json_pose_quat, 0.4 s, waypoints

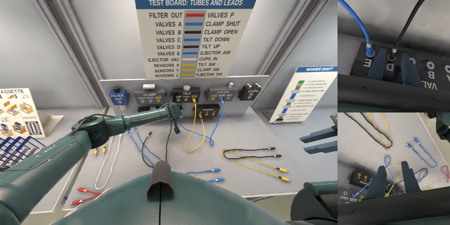R 261 -437 281, 19 34 -92, -88 47 -1, 28. L 575 -43 77, 57 0 -82, 0 100 0, 28. Base. Head -3 45. Camera 111 -4 590, 71 -4 -71, -5 -100 0
{"right": {"position": [0.261, -0.437, 0.281], "rotation": [0.173, -0.503, 0.841, 0.099], "gripper": 0.028}, "left": {"position": [0.575, -0.043, 0.077], "rotation": [0.298, -0.002, 0.955, -0.002], "gripper": 0.028}, "base": [0.000, 0.000, 0.000], "head": [-0.051, 0.785]}

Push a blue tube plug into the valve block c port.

{"left": {"position": [0.466, -0.017, 0.139], "rotation": [0.287, -0.018, 0.958, 0.003]}, "head": [-0.053, 0.784]}
